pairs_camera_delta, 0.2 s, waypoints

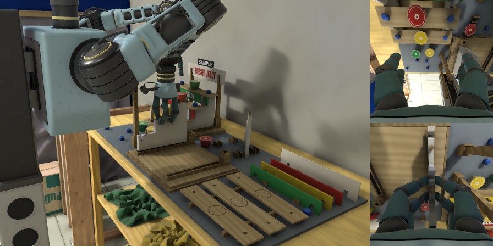R -67 -12 1133, -3 94 34, -54 -30 79, 4, tips 19 -10 130, 19 11 131, -19 11 131, -19 -10 130. L -64 -202 1268, -3 95 31, 55 28 -79, 112, tips 19 66 131, 19 -66 131, -19 -66 131, -19 66 131. Base. Camera 477, 3 -95 -31

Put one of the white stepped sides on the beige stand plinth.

R: position x=+0 y=+8 z=+3 rotation rx=+0.1 ry=+0.0 rz=-0.1 grip=-4 thumb thumb_x=+0 thumb_y=+26 thumb_z=-16 index index_x=+0 index_y=-39 index_z=-30 middle middle_x=+0 middle_y=-39 middle_z=-31 ring ring_x=+0 ring_y=+38 ring_z=-29 | L: position x=+0 y=+0 z=+0 | base forward=+0 left=+0 turn_left=+0.0
